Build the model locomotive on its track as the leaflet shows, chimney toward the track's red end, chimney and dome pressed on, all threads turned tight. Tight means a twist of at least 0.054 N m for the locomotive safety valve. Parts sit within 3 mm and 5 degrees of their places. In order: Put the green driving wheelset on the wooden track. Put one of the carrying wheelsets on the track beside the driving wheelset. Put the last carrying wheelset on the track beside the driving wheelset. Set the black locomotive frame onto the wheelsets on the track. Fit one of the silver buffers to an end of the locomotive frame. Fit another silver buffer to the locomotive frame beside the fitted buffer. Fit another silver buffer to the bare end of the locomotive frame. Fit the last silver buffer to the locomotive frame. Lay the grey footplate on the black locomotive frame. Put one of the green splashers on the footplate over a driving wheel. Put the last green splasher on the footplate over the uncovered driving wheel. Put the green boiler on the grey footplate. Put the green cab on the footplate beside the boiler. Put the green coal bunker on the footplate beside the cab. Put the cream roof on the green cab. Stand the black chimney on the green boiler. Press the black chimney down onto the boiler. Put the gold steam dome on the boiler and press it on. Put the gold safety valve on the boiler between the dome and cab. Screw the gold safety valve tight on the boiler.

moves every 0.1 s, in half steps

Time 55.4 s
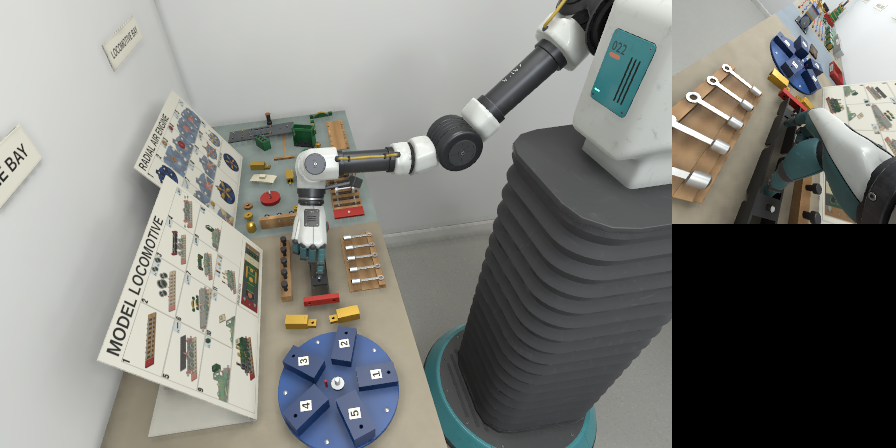C543 R476671405487599500504501400066t513492623i521604625m506543574r490540566l479540559e556613431

hold
hold
R502474497
R502454497
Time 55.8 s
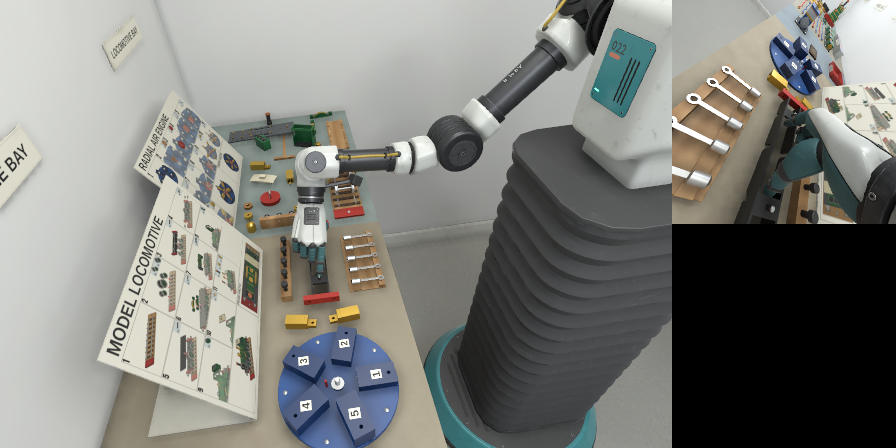C543 R476669405486599500504501400066t513492623i521604625m506543574r490540566l479540559e556613431

R501446498
R504448501
R505442507
R506432515
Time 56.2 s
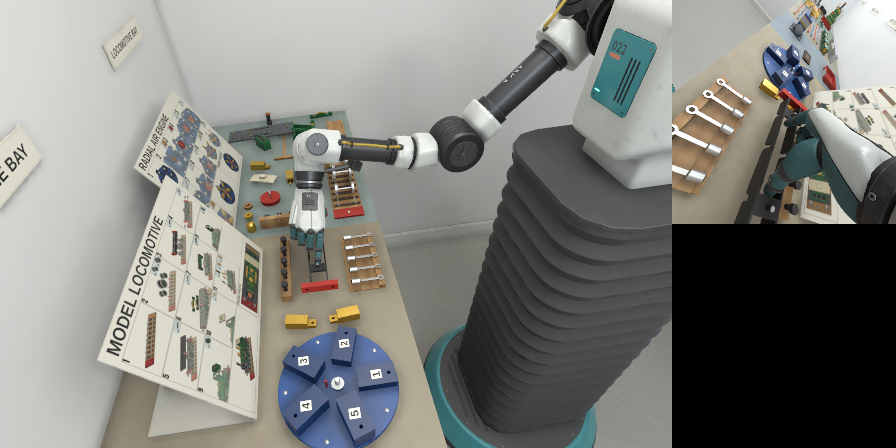C543 R476658406486599500504501400066t513492623i521604625m506543574r490540566l479540559e557613431

R508430532
R510436549500498497500
R515448571501498496500
R518460586501498496500
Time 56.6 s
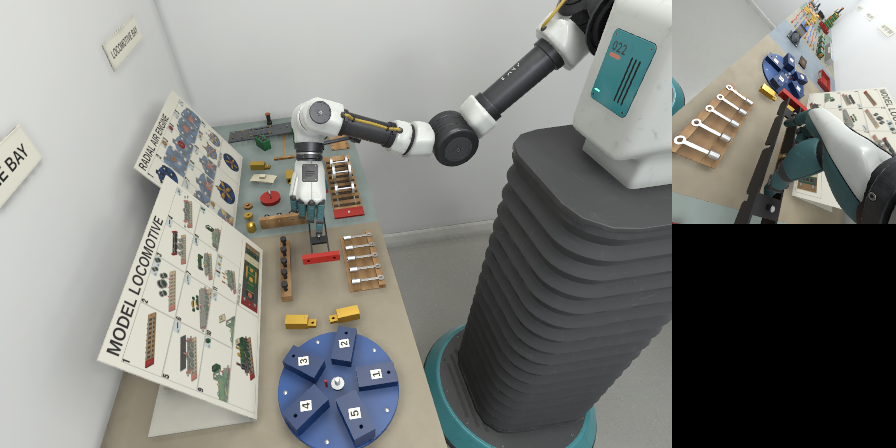C543 R478647417488599500505501400066t513492623i521604625m506543574r490540566l479540559e556614437

R520476600501498496500
R520484606501498496500
R522490607502498494500
R522492607502498494500
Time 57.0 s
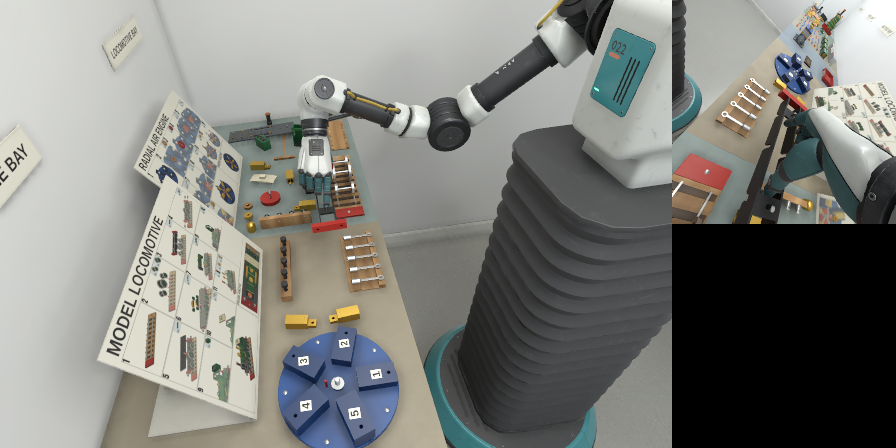C543 R482646439491600501507501400066t513492623i521604625m506543574r490540566l479540559e557614453

R522494607501498496500
R522494607501498496500
R522494607501498496500
R520492606502498494500
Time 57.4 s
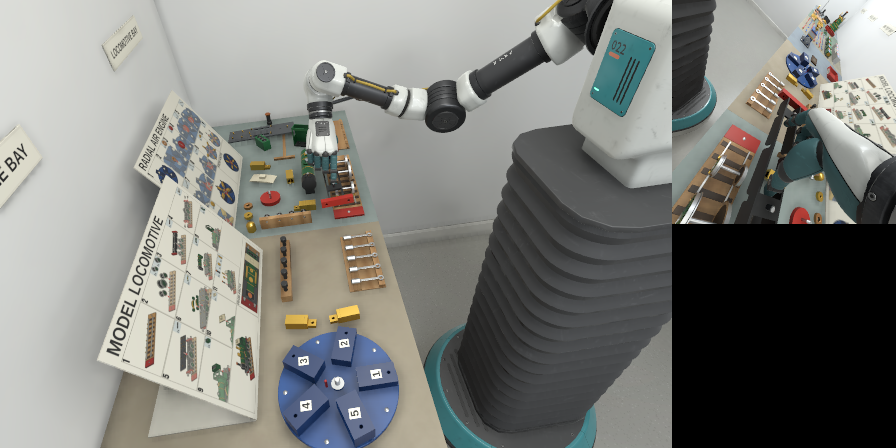C543 R486646461494600501508501400066t513492623i521604625m506543574r490540566l479540559e559611470

R521492609502498494500
R522494604501498496500
R521500596501498496500
R517504578
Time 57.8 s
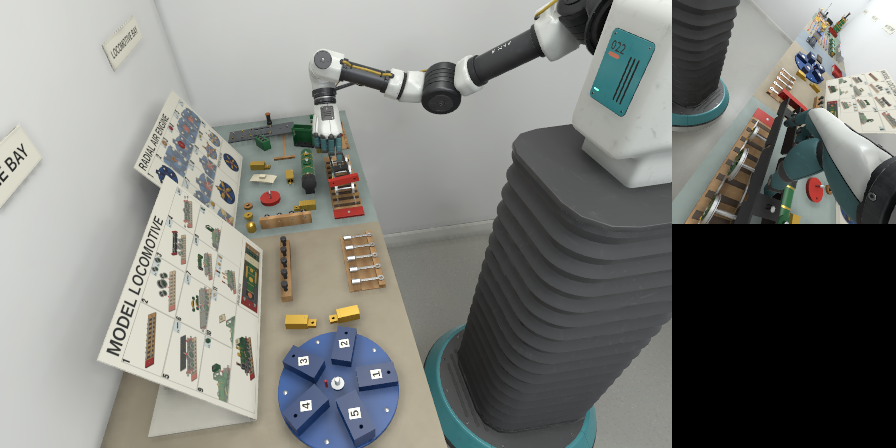C543 R489647482498600501510501400066t513492623i521604625m506543574r490540566l479540559e559604481

R512508553
R509510530501500498500
R507504511
hold
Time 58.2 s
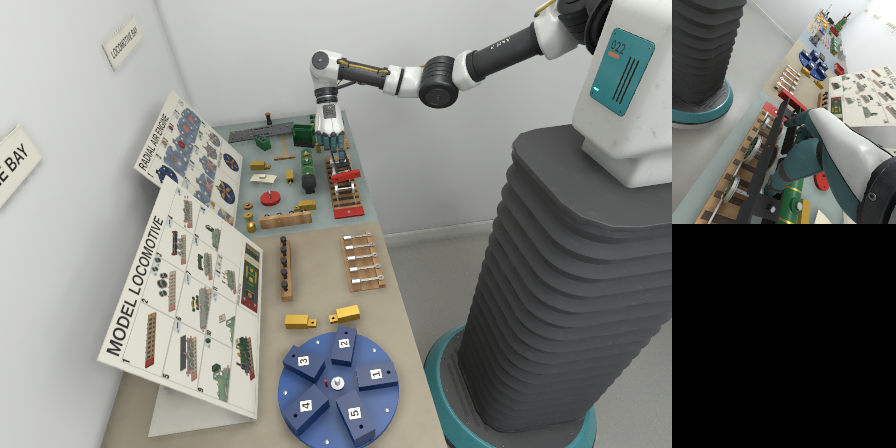C543 R490650488499600501510501400066t512492623i521604625m506543574r490540566l479540559e558601483

hold
hold
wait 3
R502494497
hold
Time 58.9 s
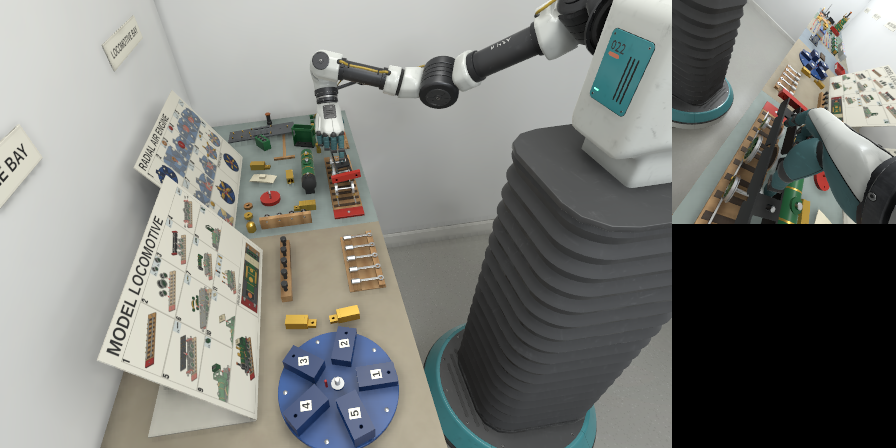C543 R490650488499600501510501400066t512492623i521604625m506543574r490540566l479540559e558601483

hold
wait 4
R505494497
hold
R505494497501502498500
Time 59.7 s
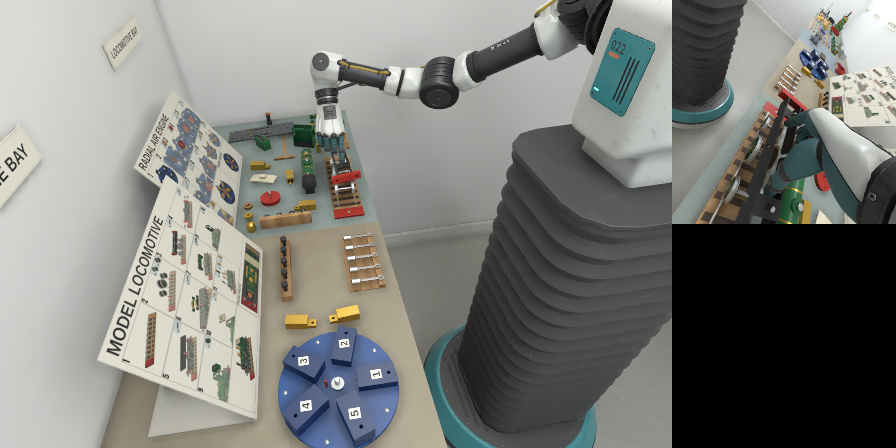C543 R490650488499600501510502400066t512492623i521604625m506543574r490540566l479540559e559602483

R504494495
R505496494501504498500
R505496494500504497500
hold
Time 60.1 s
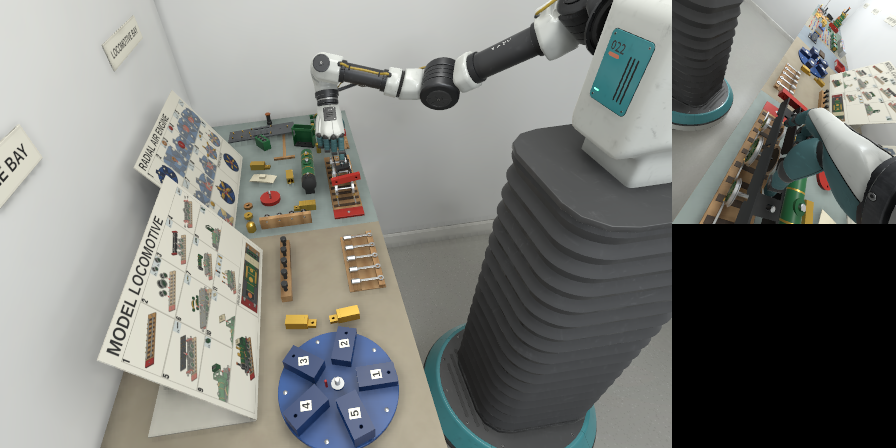C543 R491651488501600502507502400066t512492623i521604625m506543574r490540566l479540559e559602483

R505494497501502498500
R505494497501502498500
R505494497
R505496497500502500500
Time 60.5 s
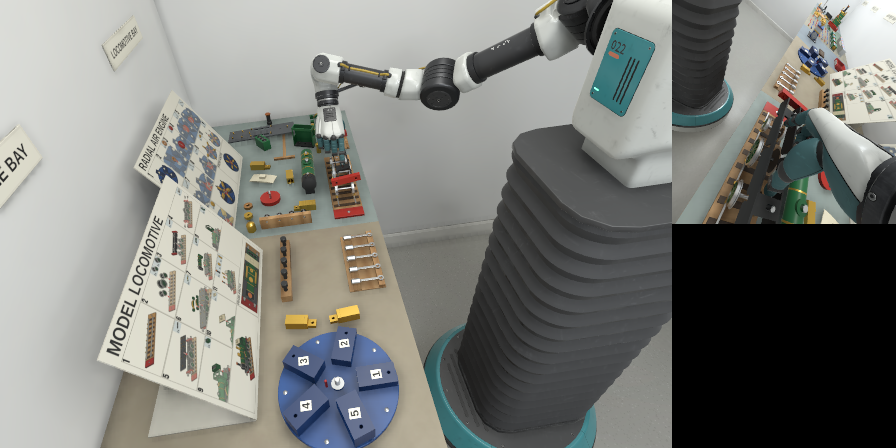C543 R491651487502600502506502400066t512492623i521604625m506543574r490540566l479540559e559602482

R505500497500502500500
R504502498
R502500497
hold
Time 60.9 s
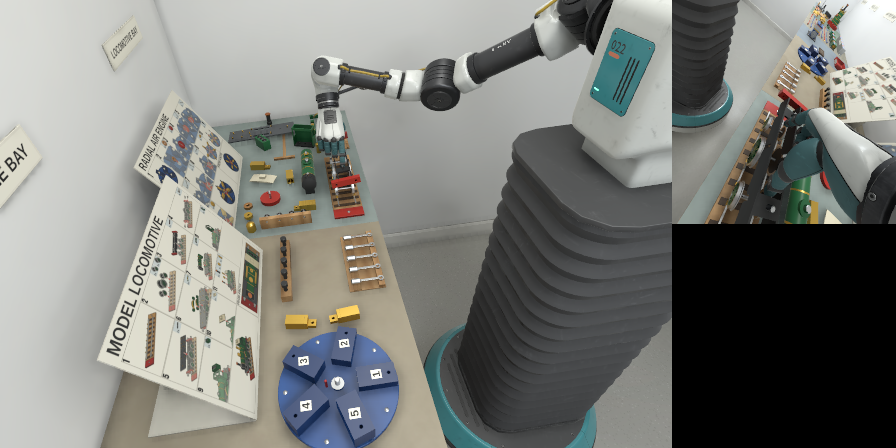C543 R491653487502600502505502400066t512492623i521604625m506543574r490540566l479540559e559603482

R500494497
R500494497
R500494497
hold
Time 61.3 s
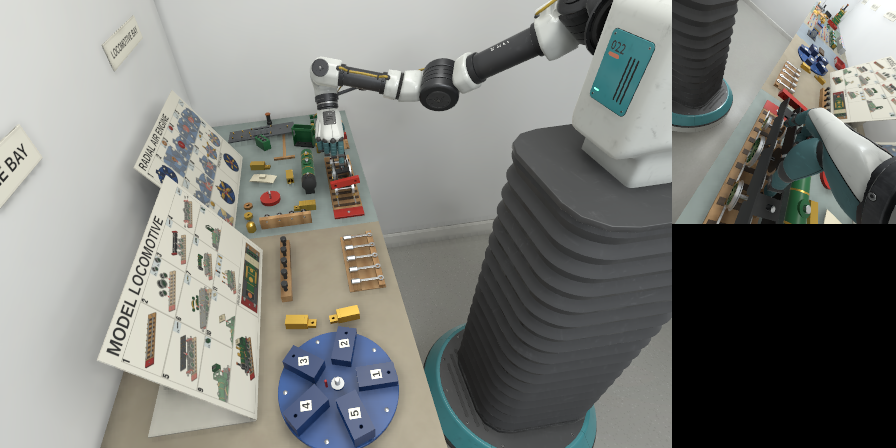C543 R490653487502600502505502400066t512492623i521604625m506543574r490540566l479540559e558602481

R501492498
R502494497
R504498498
R507502498499500504500
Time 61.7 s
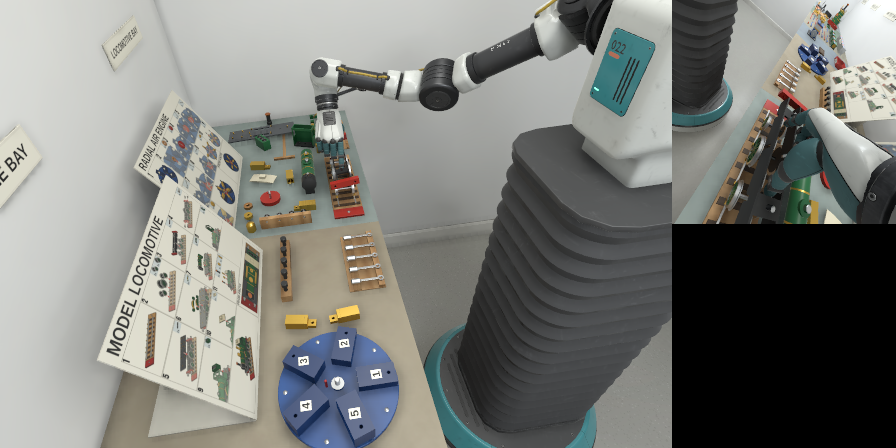C543 R490654487502600502505502400066t512492623i521604625m506543574r490540566l479540559e558602481

R508504499500500510500
R508502499498500512500
R508502499500500510500
R508502496499500507500
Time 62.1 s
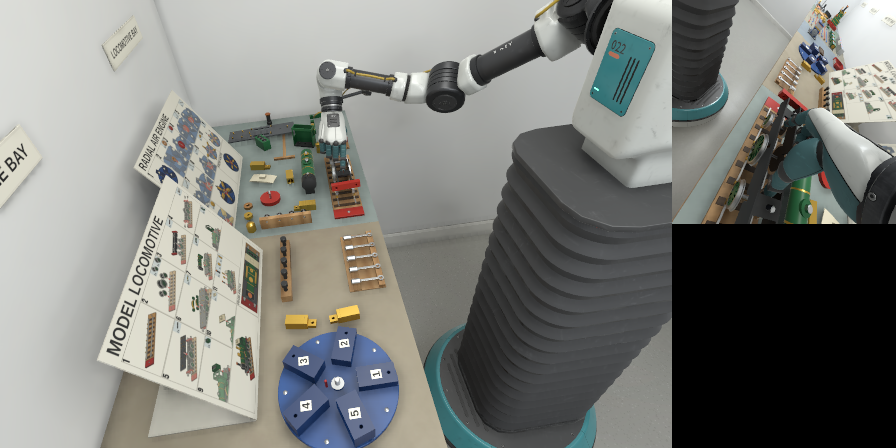C543 R491656487495600501505501400066t512492623i521604625m506543574r490540566l479540559e563605484

R505502497499500504500
R504500498
R503500500
R504498498
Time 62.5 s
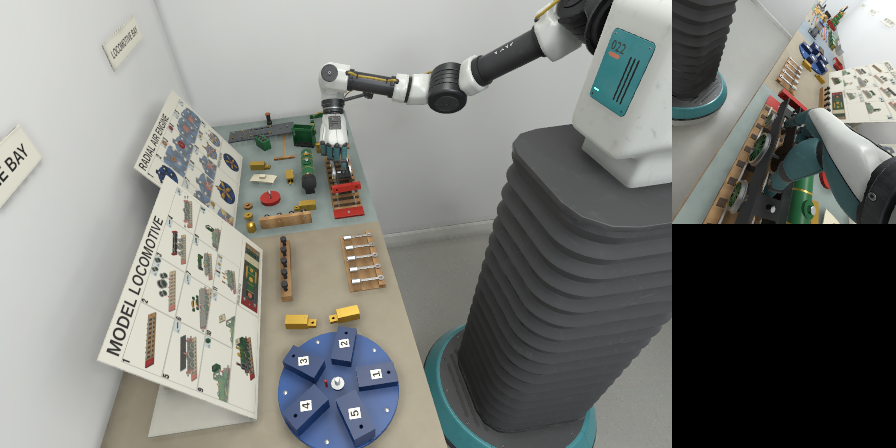C543 R491658487493600500505501400066t512492623i521604625m506543574r490540566l479540559e564606485

R502496497
hold
R502494497
R501494498
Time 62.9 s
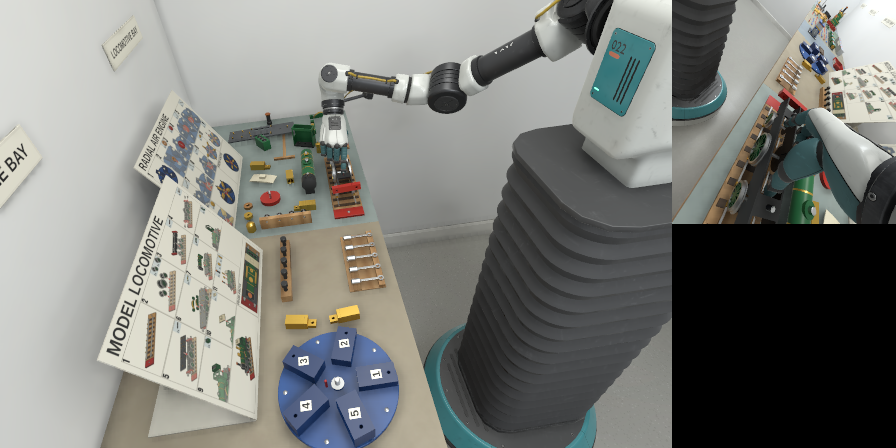C543 R491658487493600500505501400066t512492623i521604625m506543574r490540566l479540559e564606484

hold
R501496498
R502496497
R504498498500500503500
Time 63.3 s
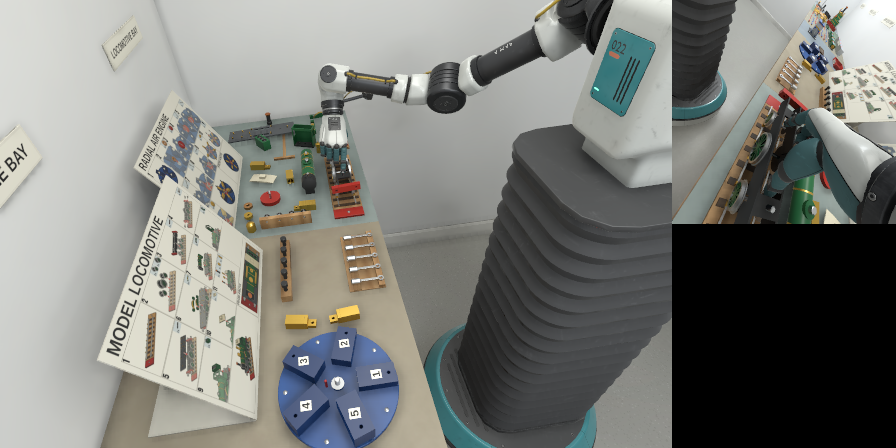C543 R491659487493600500505500400067t513492623i521604625m506543574r490540566l479540559e563606484

R505498497
R507502498502500504500
R505502497501500506500
R504504498
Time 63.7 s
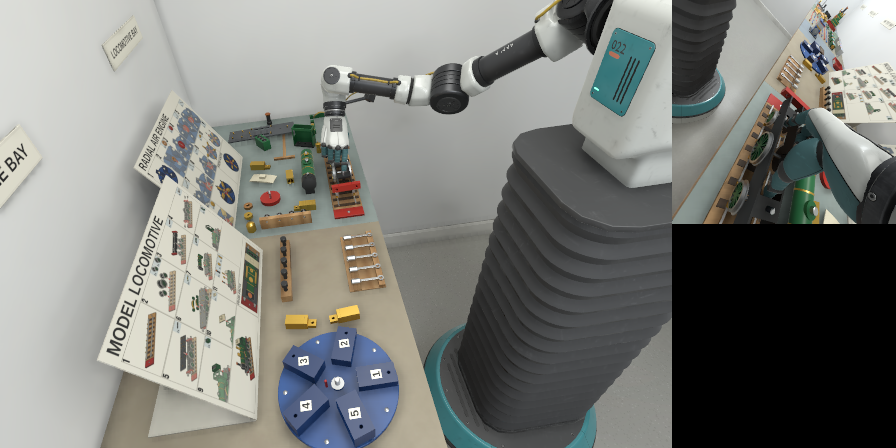C543 R491660487490600500505500400068t512491622i521605624m506543574r490540566l479540559e565607485

R504506498
R504506498502500501500
R502490497
hold
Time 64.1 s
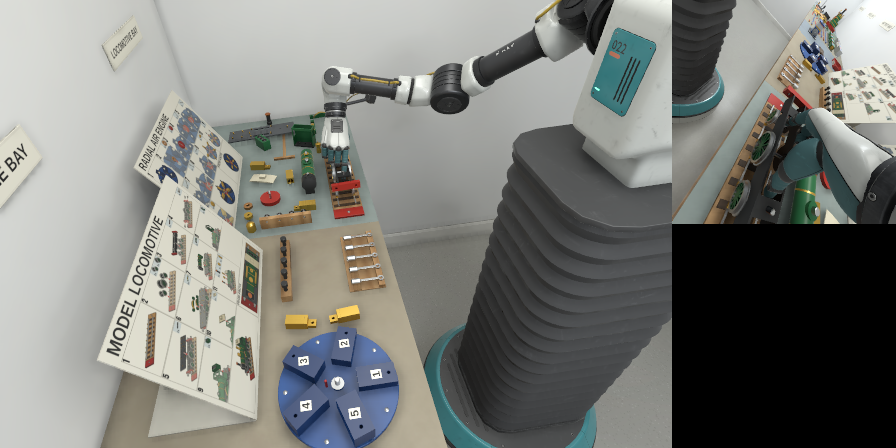C543 R491660487490599499505500400069t512491622i521606624m506543574r490540566l479540559e566607485

Rt518491498i504509496
Rt518490498i504509496
Rt518492498
Rt517495496i501509496
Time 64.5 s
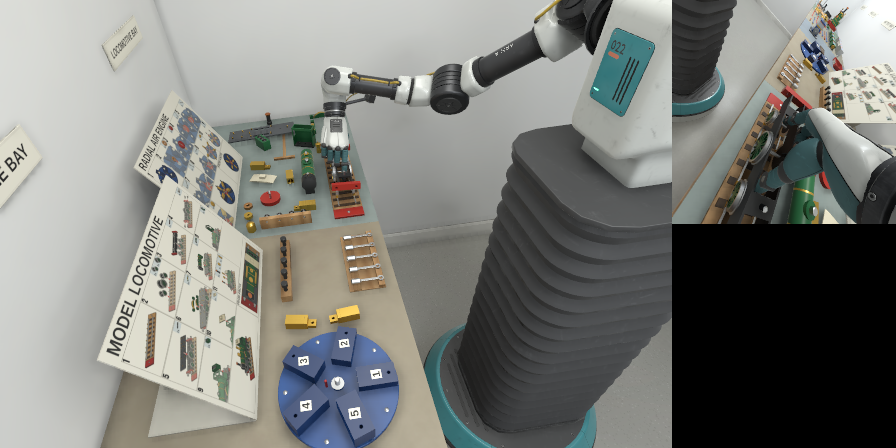C543 R491660487490599500506501400068t528491624i525606624m506543574r490540566l479540559e566607485

Rt516495495i498509496
Rt517493493i495509495
hold
hold
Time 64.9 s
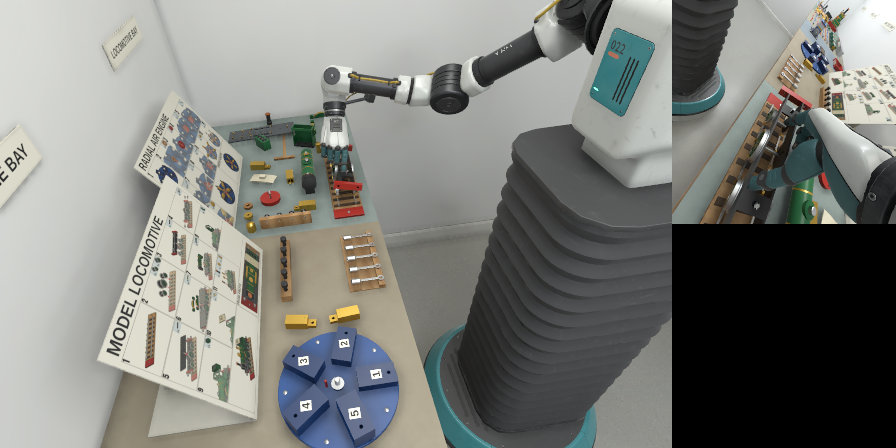C543 R491660487489599500506501400069t538491622i521606624m506543574r490540566l479540559e566607485

hold
hold
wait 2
R505496497501502498500
hold
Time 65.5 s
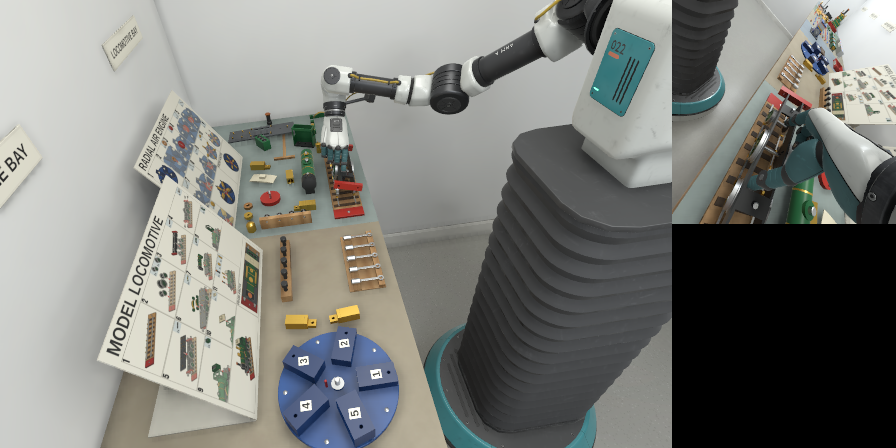C543 R491660487489599500507501400069t538491621i521606624m506543574r490540566l479540559e566607485

R504496498501502496500
hold
R504496498
R504496498501502498500
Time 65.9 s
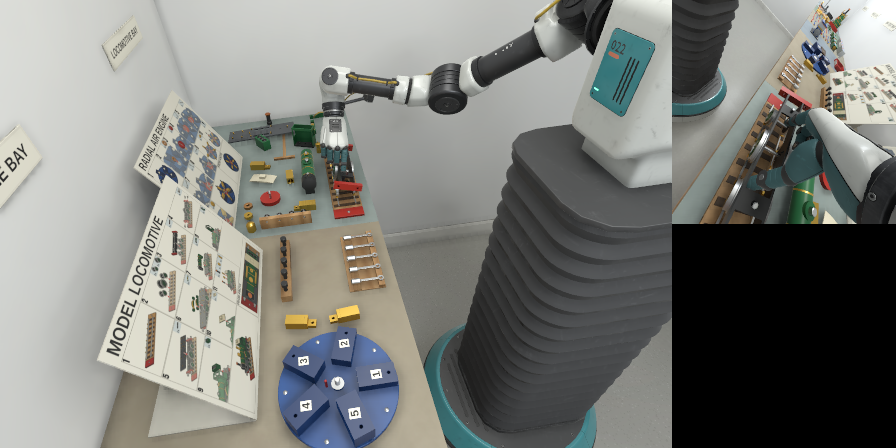C543 R491660487491600500507501400069t539491621i521606624m506543574r490540566l479540559e564607484

R504496498
R504496498500500497500
R504496498
hold
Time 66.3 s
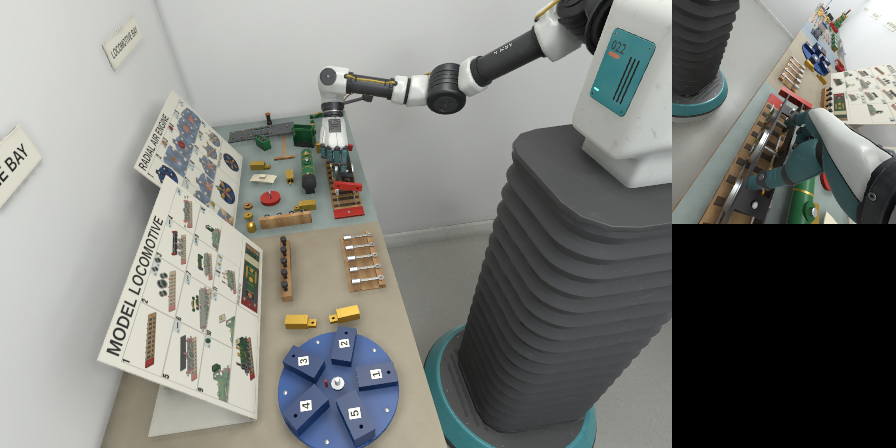C543 R491660487492600500508501400069t539491621i520606624m506543574r490540566l479540559e563606483

R504496498501502498500
hold
hold
hold
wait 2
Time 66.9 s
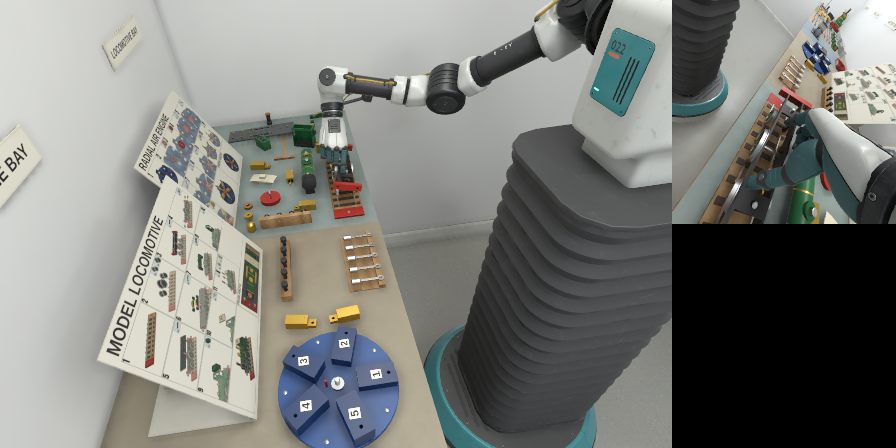C543 R490660487492600501508501400069t539491621i520606624m506543574r490540566l479540559e563606483

R507496498503500500500
R507498498
R505498497503500500500
hold
